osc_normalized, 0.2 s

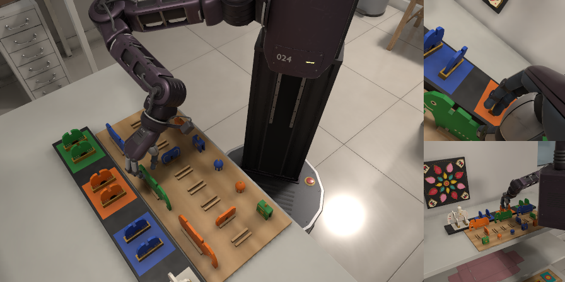R 428 -286 881, 8 6 -100, 82 -57 4, 20, tips 12 23 105, 20 56 106, 5 56 105, -8 34 55, -18 33 50. Base. Camera 791 -7 1536, -59 -19 -79, -29 96 -1

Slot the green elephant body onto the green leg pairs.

[0.000, 0.000, -0.114, -0.010, 0.004, -0.001, 0.73, 0.000, 0.015, 0.000, 0.000, -0.019, 0.000, 0.000, -0.016, 0.000, 0.000, 0.000, 0.000, 0.000, 0.000, 0.000, 0.000, 0.000, 0.000]
